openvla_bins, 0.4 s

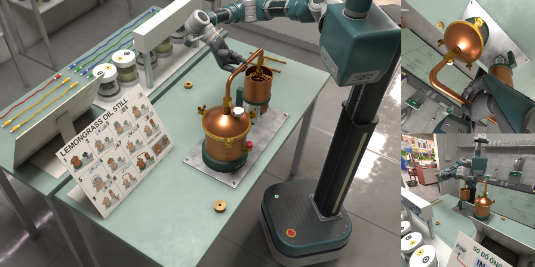R 149 -241 1422, 84 34 -41, 4 72 69, 10, tips 15 32 124, 25 57 126, 6 58 124, -10 43 56, -22 42 51. Base. Camera 1250, -1 -69 -73

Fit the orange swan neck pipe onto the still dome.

128 135 136 128 128 128 0 128 128 128 128 128 128 128 128 128 128 128 128 128 128 128 128 128 128
